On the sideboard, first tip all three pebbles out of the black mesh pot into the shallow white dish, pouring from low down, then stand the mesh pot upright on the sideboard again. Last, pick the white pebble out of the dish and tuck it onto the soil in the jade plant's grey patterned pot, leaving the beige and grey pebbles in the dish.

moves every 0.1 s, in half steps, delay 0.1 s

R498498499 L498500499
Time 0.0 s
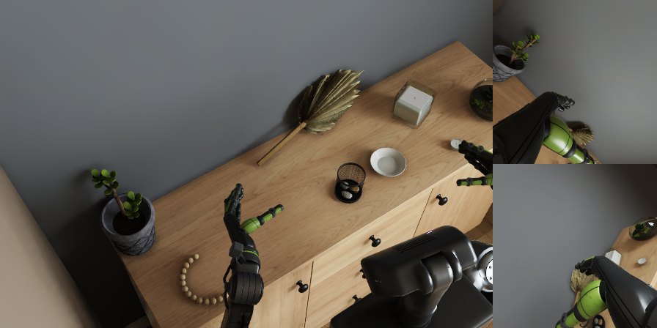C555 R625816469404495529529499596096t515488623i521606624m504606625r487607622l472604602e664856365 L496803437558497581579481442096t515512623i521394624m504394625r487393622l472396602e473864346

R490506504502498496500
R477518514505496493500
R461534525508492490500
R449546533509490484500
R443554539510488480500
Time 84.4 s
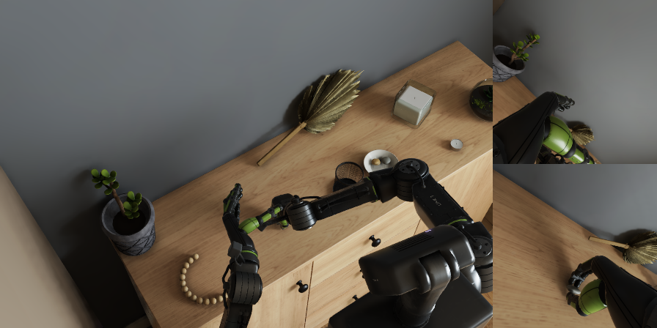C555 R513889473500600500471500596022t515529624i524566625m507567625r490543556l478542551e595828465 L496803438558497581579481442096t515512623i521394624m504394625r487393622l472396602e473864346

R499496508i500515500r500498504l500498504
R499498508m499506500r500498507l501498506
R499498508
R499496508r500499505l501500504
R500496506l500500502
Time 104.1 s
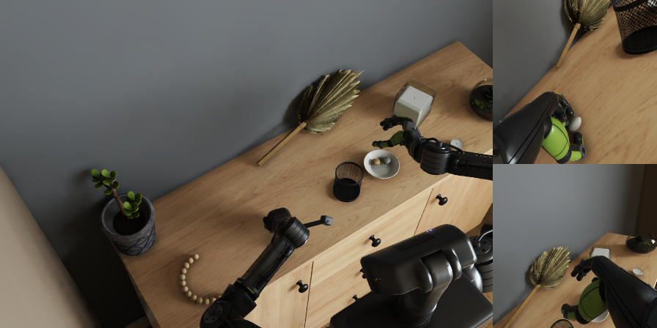C555 R582835509432564536547500588054t515512624i524581625m506581625r490540566l479539559e675804443 L514895464501600500531500405020t517478607i517429608m506456574r490460567l478461559e475849378

L499502497505498504500
L501500498504500502500
hold
L499502497t500501500
hold
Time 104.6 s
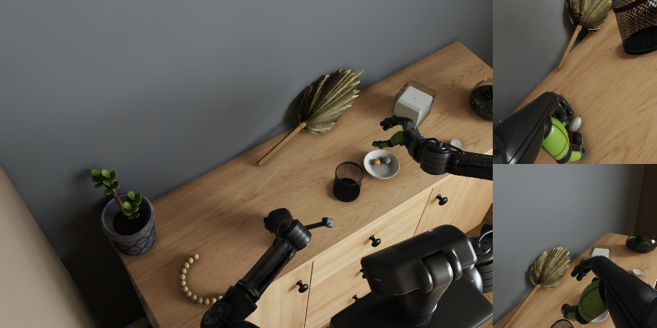C555 R582835509432564536547500588054t515512624i524581625m506581625r490540566l479539559e675804443 L514895464499600503531503405020t517478606i517428608m506456574r490460567l478461559e475849378

hold
Lt501496500i501505500
L499500497498500499500
L499500497496500498500i501505500
Lt500497501i500505500
Li500505500
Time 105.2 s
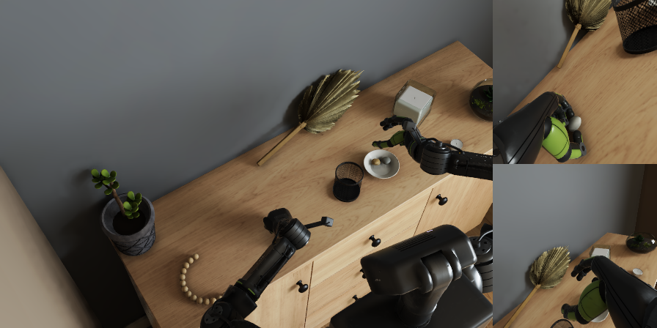C555 R582835509432564536547500588054t515512624i524581625m506581625r490540566l479539559e675804443 L514895464499600501531502405015t517474606i518433607m506456574r490460567l478461559e475849378

Lt499503500i500505500
Li501505500
L499502497i501505500
Li500505500
L500500496i499500501
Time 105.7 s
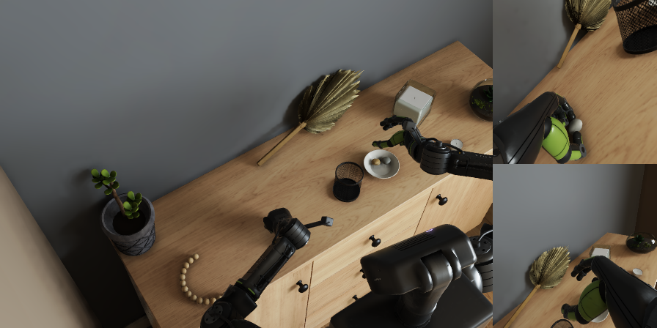C555 R582835509432564536547500588054t515512624i524581625m506581625r490540566l479539559e675804443 L514895464499600502531502405013t516477606i518440607m506456574r490460567l478461559e475849378

Lt501498500i500501499m500500499r500500499
Lt501496500i501502499m500500497r500500497l501499498
hold
Lt500497500i500504499m500500497r500500497l501499497
Lm500500497r500500497
Lt500498499m500500497r500500497l500500498
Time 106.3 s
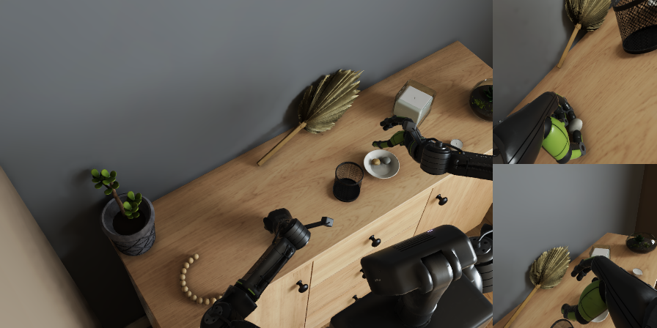C555 R582835508432564536547500588054t515512624i524581625m506581625r490540566l479539559e675804443 L514895464499600501531502405011t517474606i519440608m506456571r490460564l479460557e475849378

Lm500500497r500500497l500500498
hold
Lm500500497r500500497l500499498
L499496497
L501494498
L500490500i501504498m500499498r499499499l500499499
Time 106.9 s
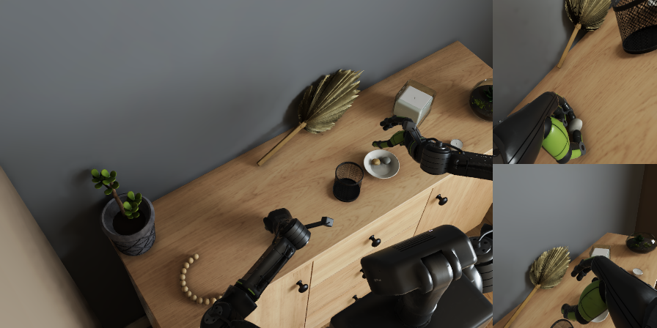C555 R582835509432564536547500588054t515512624i524581625m506581625r490540566l479539559e675804443 L514895464499600501531501405011t517474606i518440608m507456566r490460559l479459553e475849378

L501482498
L499478497
L499480497r500499499
L499484497
hold
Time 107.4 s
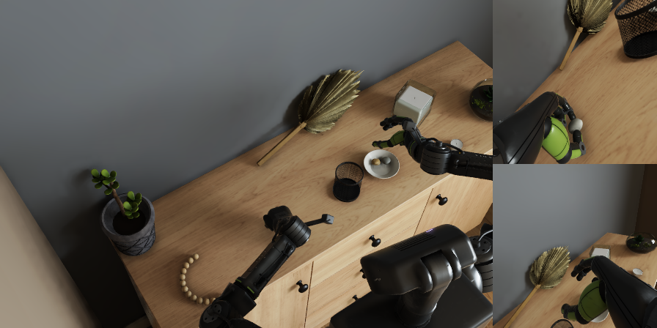C555 R582835509432564536547500588054t515512624i524581625m506581625r490540566l479539559e675804443 L514891464499600501531502405011t517474606i518440608m506455564r490458558l478458552e474848379

hold
hold
L484488491501498498500
L463478485502494496500
L445470477502492496500
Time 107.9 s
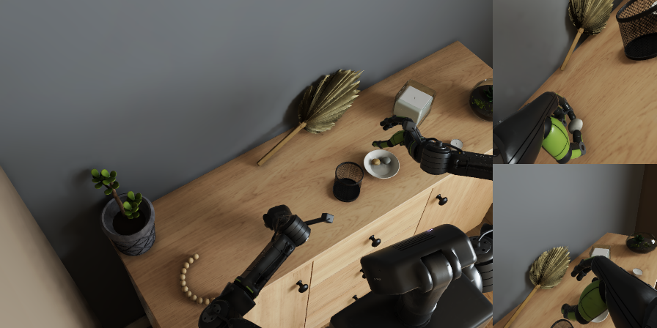C555 R583835509432564536547500588054t515512624i524581625m506581625r490540566l479539559e675804443 L512889463500600502532502405011t517474606i518440608m506455564r490458557l478458552e471847377

L432466471500490494500
L422460469501488492500e451478456
L416460467501486492500e451474451
L414460466503486493500e456476449
L415460465503486493500e459476448
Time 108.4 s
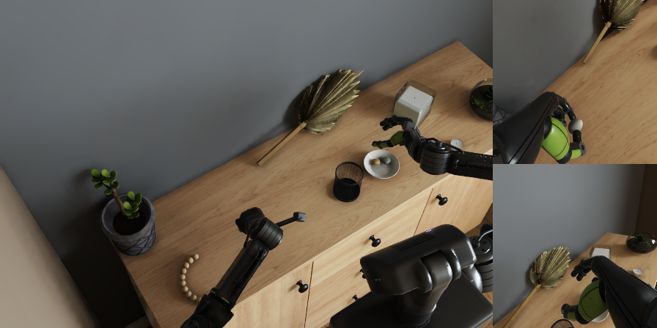C555 R582835509432564536547500588054t515512624i524581625m506581625r490540566l479539559e675804443 L492879456506600504543501410011t517474606i518440608m506455564r490458557l478458552e459842364

L415462465501486492500e463474448
L414462466501486492500e467474449
L412464466501486492500e471474449
L412466466501486492500e474474448
L411468465501486492500e478474450
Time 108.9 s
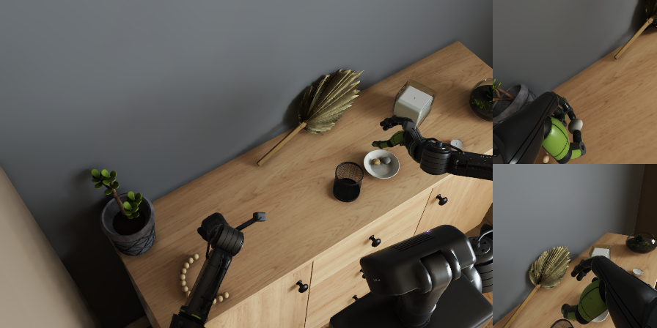C555 R582835509432564536547500588054t515512624i524581625m506581625r490540566l479539559e675804443 L468869447513599507555498416011t517474606i518440608m506455564r490458557l478458552e450834349

L411470465503486493500e481474453
L411470463503484493500e482472454
L413470464503484493500
L497498497500500500500
R498496495
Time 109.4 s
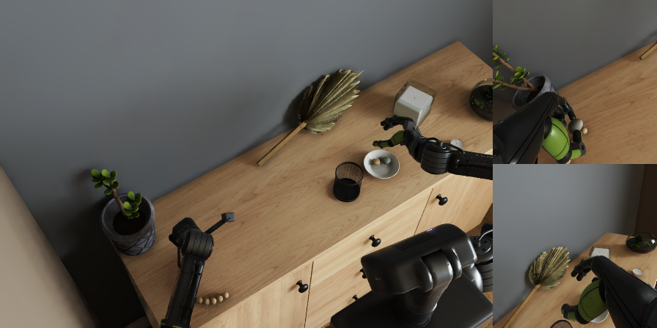C555 R583835509432564536547500588054t515512624i524581625m506581625r490540566l479539559e675804443 L456865442516598509560497420011t517474606i518440608m506455564r490458557l478458552e448831344

hold
L499498497
R499498497 Lt499498499
Le506512502
Le516534504
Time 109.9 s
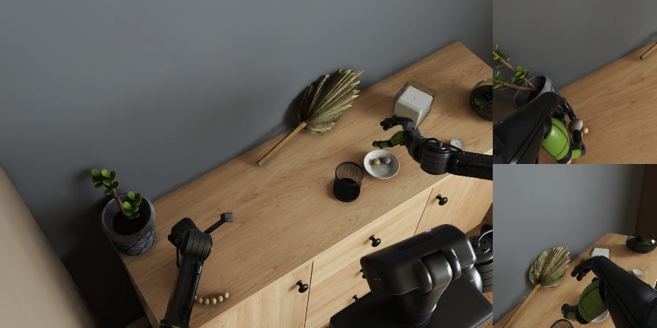C555 R582835509432564536547500588054t515512624i524581625m506581625r490540566l479539559e675804443 L455865442516598509560497420011t517474607i518440608m506455564r490458557l478458552e448832344

L501498498e526550511
hold
L499496497
hold
hold
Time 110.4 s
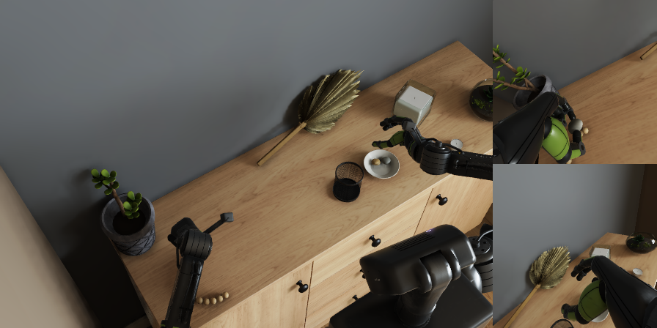C555 R582835509432564536547500588054t515512624i524581625m506581625r490540566l479539559e675804443 L455864442517598509560497420011t517474607i518440608m506455564r490458557l478458552e448833344

hold
L513502505500502500500
L528504512501504503500
L540506519500506504500
L547508522498508506500
L548506524500508506500
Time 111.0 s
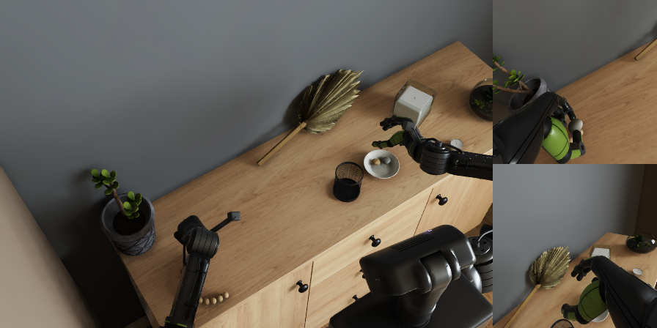C555 R582835509432564536547500588054t515512624i524581625m506581625r490540566l479539559e675804443 L461866446515599508558498418011t517474607i518440608m506455564r490458557l478458552e450835350

L547506522500508504500
L540506519499506502500
L530504512499504502500
L516502504
L504498500502502501500
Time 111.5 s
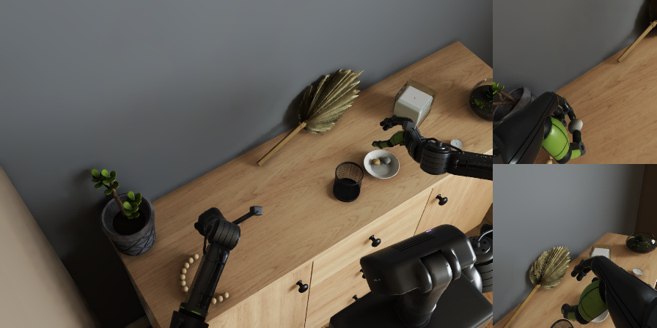C555 R582835509432564536547500588054t515512624i524581625m506581625r490540566l479539559e675804443 L472868451512599506553499415011t517474607i518440608m506455564r490458557l478458552e453837356

hold
L497498497500500500500
L499498497 E502499
E517495
E544488
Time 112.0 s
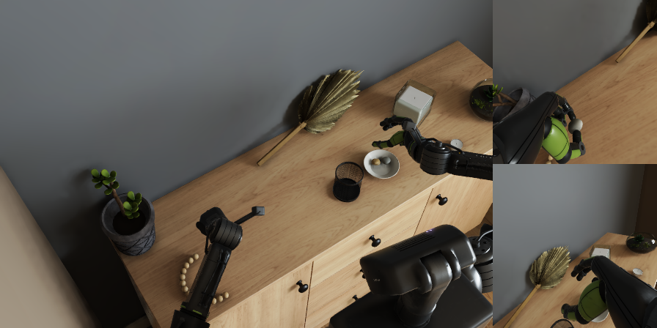C555 R582835509432564536547500588054t515512624i524581625m506581625r490540566l479539559e675804443 L472868451512599507552499415011t517474607i518440608m506455564r490458557l478458552e454838356

E578478
E608470
E630464
Lt499498498i500503499 E639461
E634462
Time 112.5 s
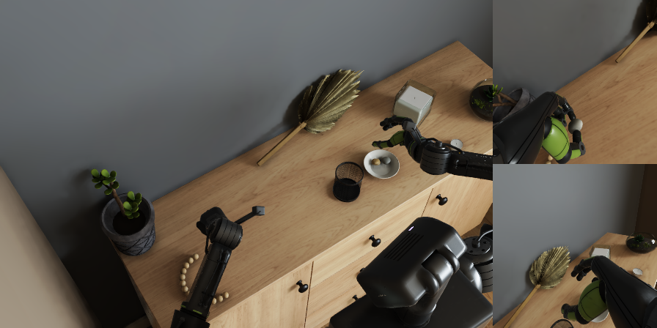C555 R582835509432564536547500588054t515512624i524581625m506581625r490540566l479539559e675804443 L472868451512599507552500415011t517474607i518440608m506455564r490458557l478458552e453838356

E616467
E586476
E550486
hold
hold
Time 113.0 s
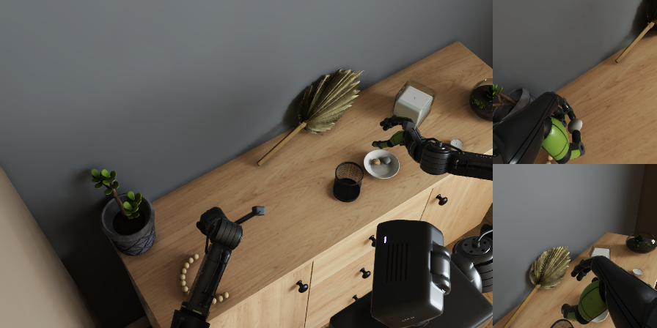C555 R582835509432564536547500588054t515512624i524581625m506581625r490540566l479539559e675804443 L472868451512599507552500415011t516474606i518440608m506455564r490458557l478458552e453838356

hold
hold
hold
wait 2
Le515524504
Le533548508
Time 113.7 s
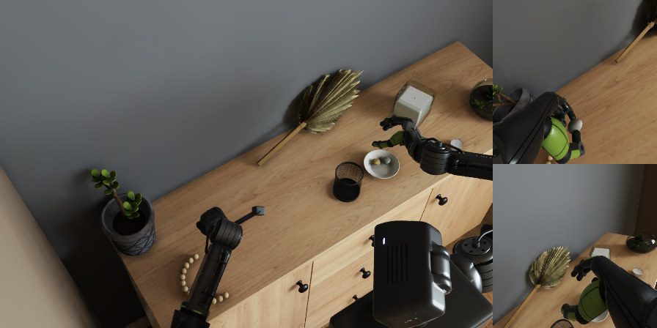C555 R582835509432564536547500588054t515512624i524581625m506581625r490540566l479539559e675804443 L472868451512599507552500415011t516474606i518440608m506455564r490458557l478458552e455840357

L502498498e542558511
Le546556514
Le551554515
L500498498e555550517
Le559546518
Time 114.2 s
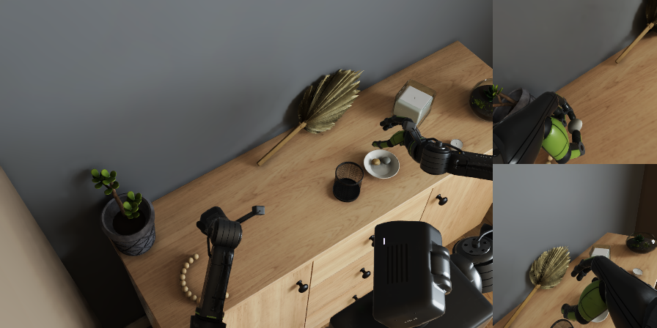C555 R582835509432564536547500588054t515512624i524581625m506581625r490540566l479539559e675804443 L472868451512599507552499415011t516474606i518440608m506455564r490458557l478458552e465852359

Le561542522
Le553532521
hold
hold
hold
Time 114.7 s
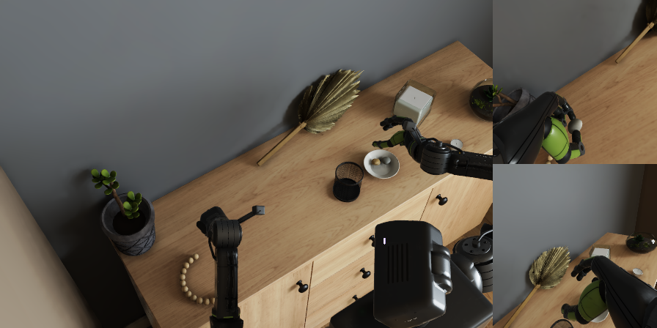C555 R582835509432564536547500588054t515512624i524581625m506581625r490540566l479539559e675804443 L472868451512599506553499415011t516474606i518440608m506455564r490458557l478458552e478861364

L483492490502498498500
L466488484501494496500
L452486476501490494500
L442482472501488492500
L437480470501488492500
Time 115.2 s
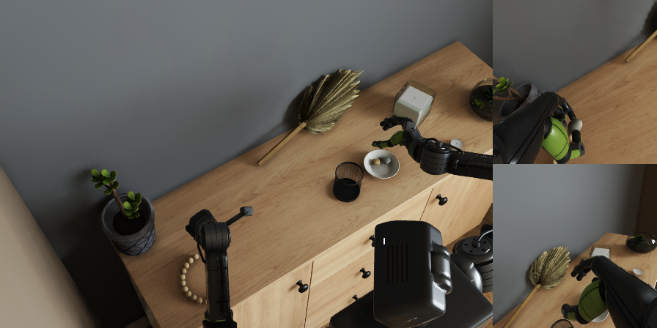C555 R582835509432564536547500588054t515512624i524581625m506581625r490540566l479539559e675804443 L462865447516598508558497419011t516474606i518440608m506455564r490458557l478458552e474860361

L435480470501488492500
L437480470501488492500
L440480472501488492500
L452484476501490494500
L465488482501492496500
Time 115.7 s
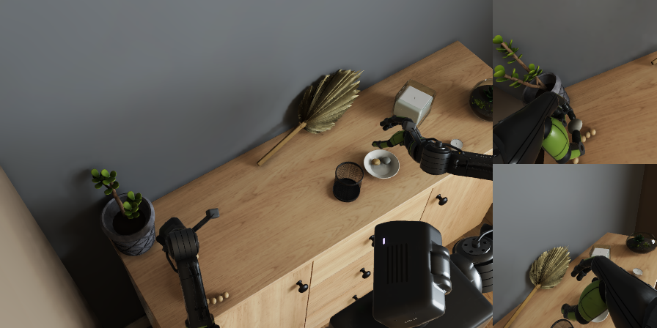C555 R582835509432564536547500588054t515512624i524581625m506581625r490540566l479539559e675804443 L447861440522597511566493425011t516474606i518440608m506455564r490458557l478458552e469857357

L480494489
Lt501498499
hold
hold
L483492494502500500500
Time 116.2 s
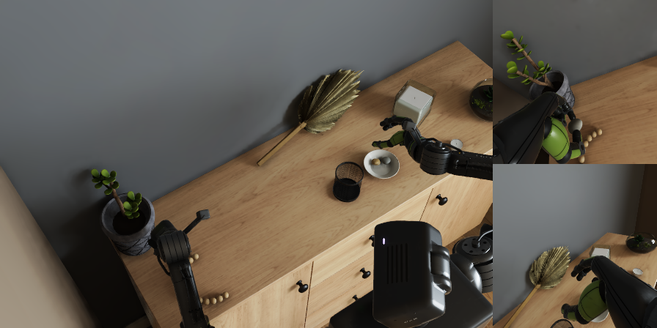C555 R582835509432564536547500588054t515512624i524581625m506581625r490540566l479539559e675804443 L444860439523597512568493427011t517473607i518440608m506455564r490458557l478458552e468856357

L464486491506498501500
L450482487510496501500
L441482484510496501500
L437480484510496503500
L437478484512496502500
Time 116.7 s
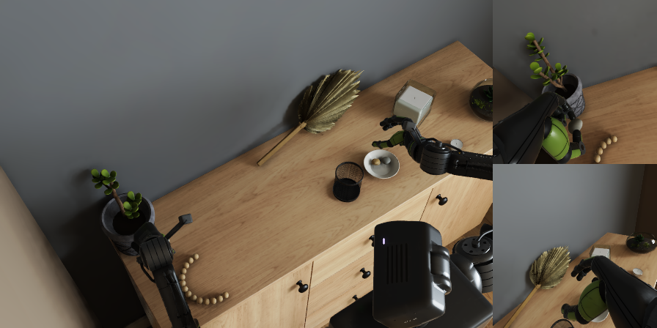C555 R582835508432564536547500588054t515512624i524581625m506581625r490540566l479539559e675804443 L430856436521596520570499428011t517473607i518440608m506455564r490458557l478458552e464853354

L438478488512496502500
L440480492511498505500
L442480502509498509500
L443482512510500513500
L449484523510500515500
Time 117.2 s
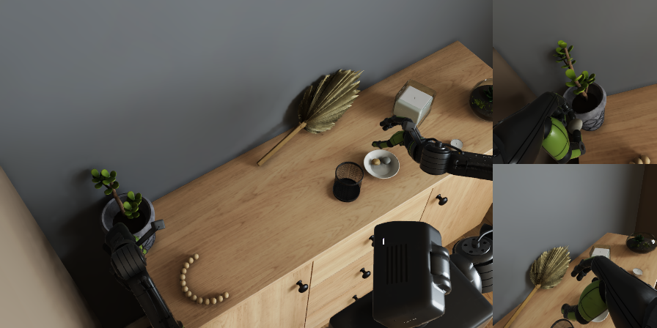C555 R582835508432564536547500588054t515512624i524581625m506581625r490540566l479539559e675804443 L413851437515594530570511430011t517473607i518440608m506455564r490458557l478458552e460849354

L454486530508502517500
L460488536507502519500
L465490539507502519500
L469492540507502519500
L471494538505504520500
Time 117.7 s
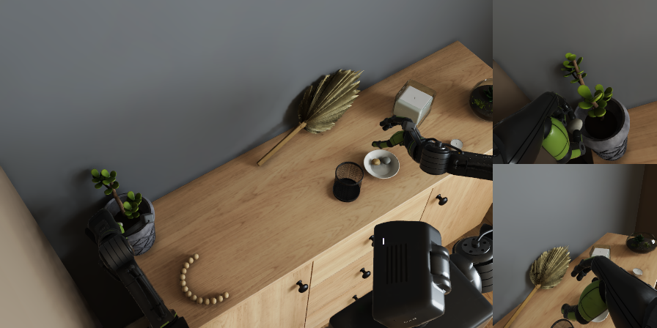C555 R582835509432564536547500588054t515512624i524581625m506581625r490540566l479539559e675804443 L401848447501594535566526429011t517473607i518440608m506455564r490458557l478458552e459844360

L477496537504504518500
L480498535504502518500
L484498530504502518500
L487498524502502514500
L494498515501500508500
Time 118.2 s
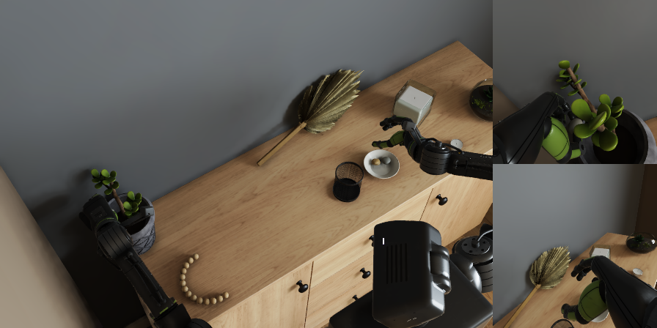C555 R582835509432564536547500588054t515512624i524581625m506581625r490540566l479539559e675804443 L396848456488592538559537428011t517473607i518440608m506455564r490458557l478458552e459841365

hold
L499498496
hold
hold
hold
L497510504500504502500
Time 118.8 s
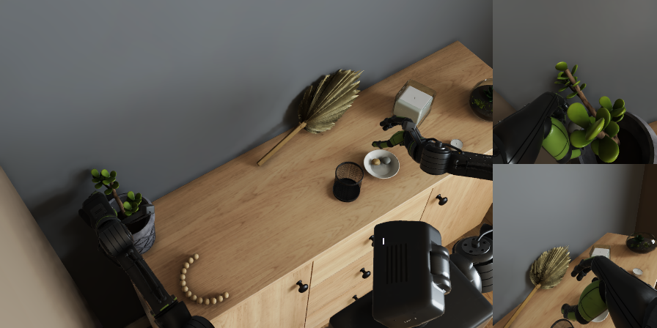C555 R582835508432564536547500588054t515512624i524581625m506581625r490540566l479539559e675804443 L395848458486591538558539429011t517473607i518440608m506455564r490458557l478458552e459840367

L495520509498510502500
L497524510498510502500
L499522510498508502500
L505522507
L511520505500502502500
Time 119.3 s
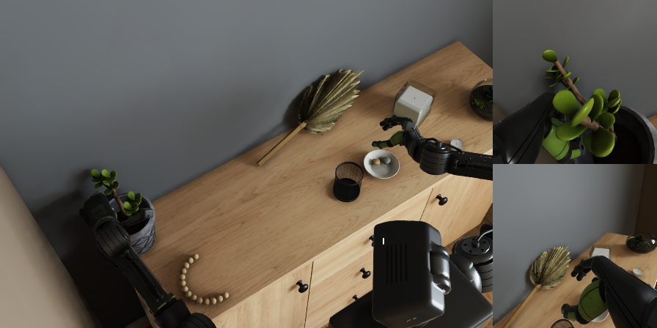C555 R582835509432564536547500588054t515512624i524581625m506581625r490540566l479539559e675804443 L394854460487592538553538424011t517473607i518440608m506455564r490458557l478458552e459839368

L512520502
L510514501
L506508499
hold
hold
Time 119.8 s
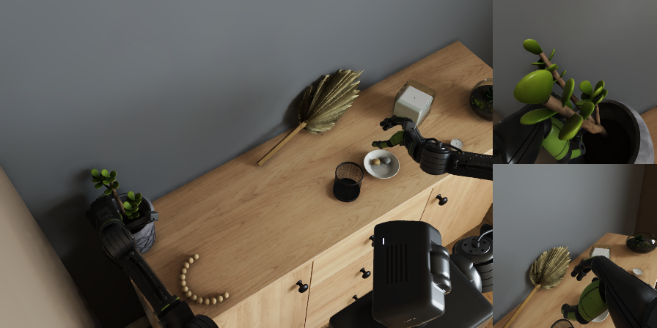C555 R582835509432564536547500588054t515512624i524581625m506581625r490540566l479539559e675804443 L396859461487592538552539424011t517473607i518440608m506455564r490458557l478458552e461842368

hold
L502502498
L504506499
L506508499
L506506499
L506506499
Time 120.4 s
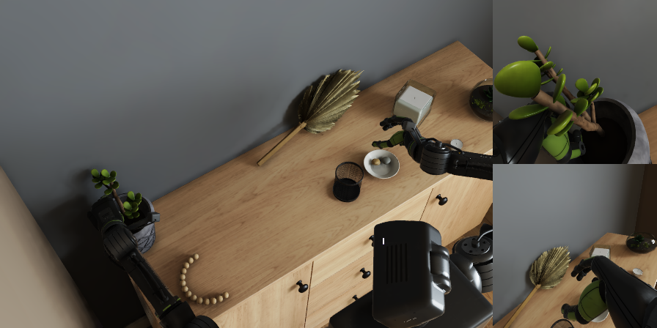C555 R582835509432564536547500588054t515512624i524581625m506581625r490540566l479539559e675804443 L397861462487592538552539424011t517473607i518440608m506455564r490458557l478458552e462843368

L506508499
L506510499
L506508499
L506506499
L506506499
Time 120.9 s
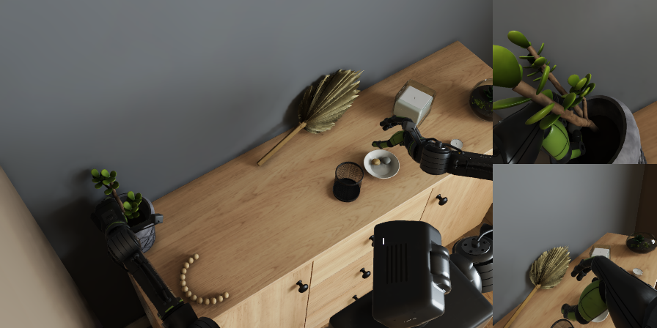C555 R582835509432564536547500588054t515512624i524581625m506581625r490540566l479539559e675804443 L399863462487592538552539424011t517473607i518440608m506455564r490458557l478458552e462844367

L504504499
L502502500
L502504500
hold
hold
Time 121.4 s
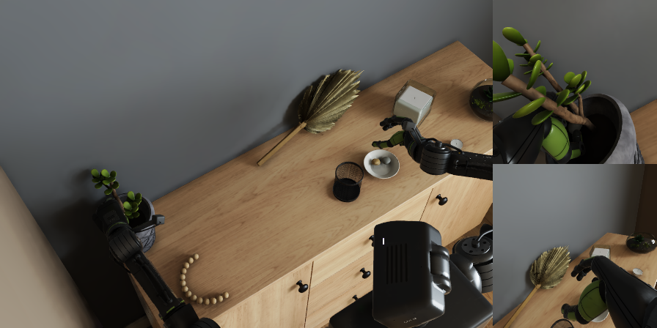C555 R582835508432564536547500588054t515512624i524581625m506581625r490540566l479539559e675804443 L399865462487592538552539424011t517473607i518440608m506455564r490458557l478458552e463845367

L500498498
L502498498
hold
hold
hold
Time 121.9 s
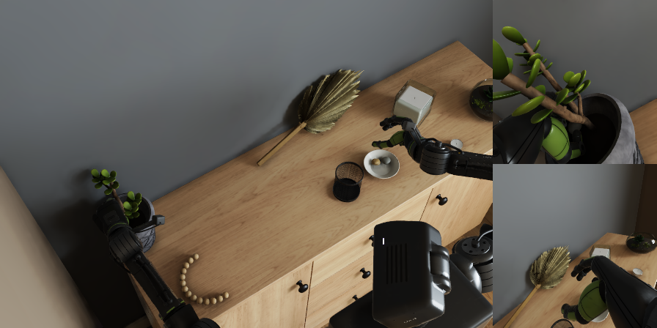C555 R582835508432564536547500588054t515512624i524581625m506581625r490540566l479539559e675804443 L399865462487592538552539424011t517473607i518440608m506455564r490458557l478458552e463845367

hold
Lt499499499
Li500502499
Lt500501500i500499500
L500498498t500503500i499497500
Lt500505500i499495500
hold
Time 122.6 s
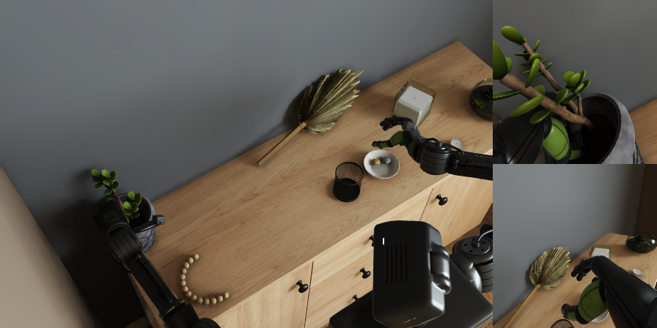C555 R582835509432564536547500588054t515512624i524581625m506581625r490540566l479539559e675804443 L399865462487592538552539424014t516475607i518438608m506455564r490458557l478458552e463845367

Lt501500500i499494500m500501504r500500502l500502502
Lt501497500m500501507r500503503l500502503
Lm500501507r500501506l500501502
Lm500500506r500500504l501502503
Lr500500503l501501503
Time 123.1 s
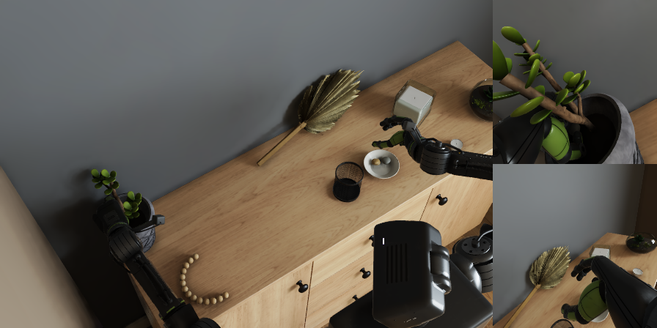C555 R582835509432564536547500588054t515512624i524581625m506581625r490540566l479539559e675804443 L399865462487592538552539424016t517475607i517431608m506457572r490460562l478461555e463845367

Lr500500502l501501503
Lm500500501r500500502
Lr500500502l500500502
Lr500500502
hold
Ll500499501
L500496498
L497488496
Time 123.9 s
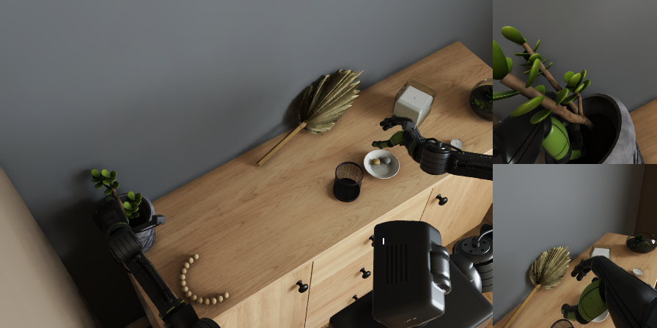C555 R582835509432564536547500588054t515512624i524581625m506581625r490540566l479539559e675804443 L399865462487592538552539424016t517475607i517431608m506456574r490460566l478461560e463845367

L494478497
L487470496
L483466492
L482460488500500498500
L482454486500498498500
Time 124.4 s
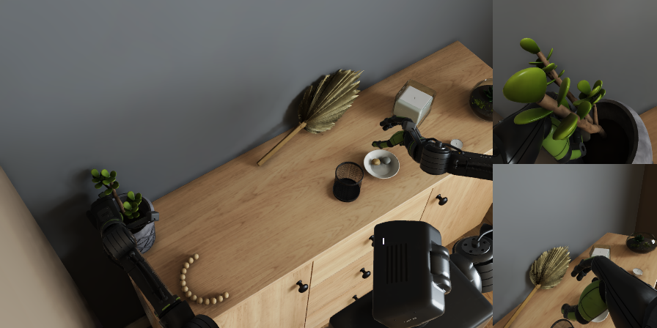C555 R582835509432564536547500588054t515512624i524581625m506581625r490540566l479539559e675804443 L396858461487592538552539424016t517475607i517431608m506456574r490460566l478461560e461842368

L491452477501492496500
L504452467503488494500
L514464456500488486500
L523478448497492480500
L533490445495494476500
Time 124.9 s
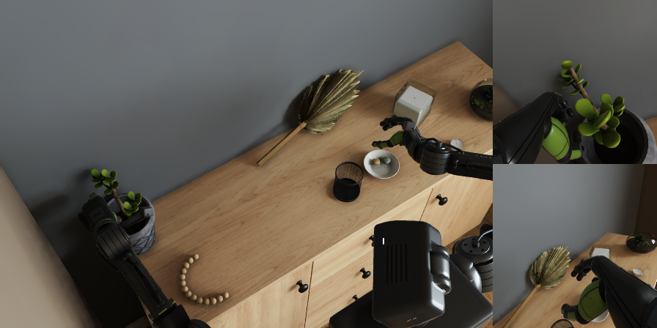C555 R582835508432564536547500588054t515512624i524581625m506581625r490540566l479539559e675804443 L397847452493593537562533429016t517475607i517431608m506456574r490460566l478461560e458841363

L539496444493496477500
L543498446493496479500
L548498449491498481500
L555498456490500483500
L559498462490500487500
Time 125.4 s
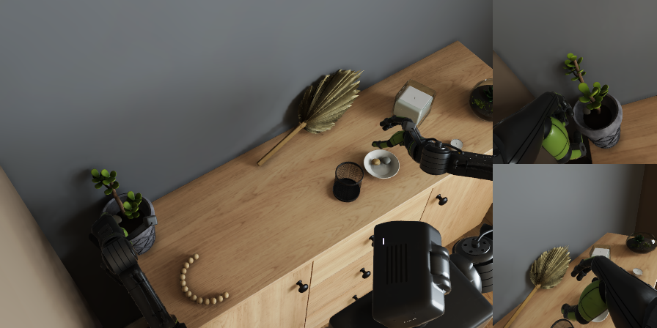C555 R582835508432564536547500588054t515512624i524581625m506581625r490540566l479539559e675804443 L410846438509595530569516430016t517475607i517431608m506456574r490460566l478461560e458846354

L566500469491500491500
L570500478491502495500
L561500486492502497500
L549500489494502497500
L531500494
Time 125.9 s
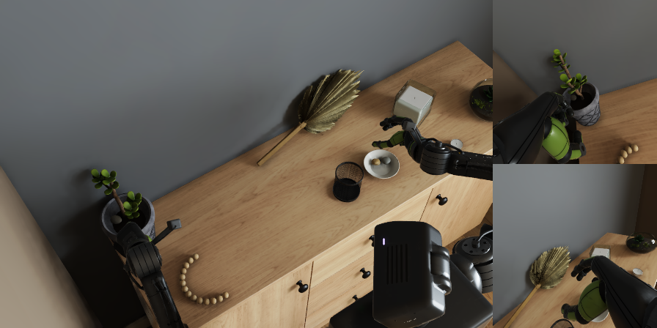C555 R582835509432564536547500588054t515512624i524581625m506581625r490540566l479539559e675804443 L427846432513596524570508429016t517475607i517431608m506456574r490460566l478461560e461851351

hold
hold
hold
L514498500498502500500
L531500504496504501500
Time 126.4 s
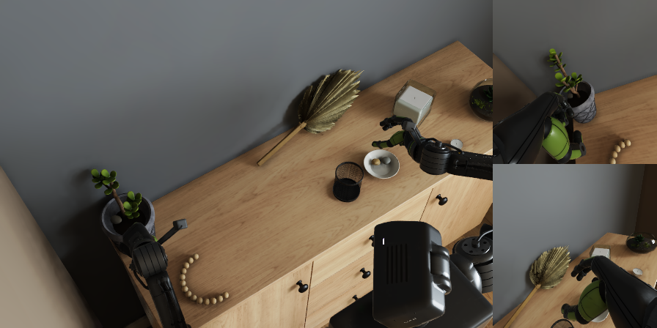C555 R582835509432564536547500588054t515512624i524581625m506581625r490540566l479539559e675804443 L429847432514596522569507428016t517475607i517431608m506456574r490460566l478461560e461851351

L545504508496504503500
L556506509494504503500
L560504508494506501500
L556504509494506501500
L545504508494504501500
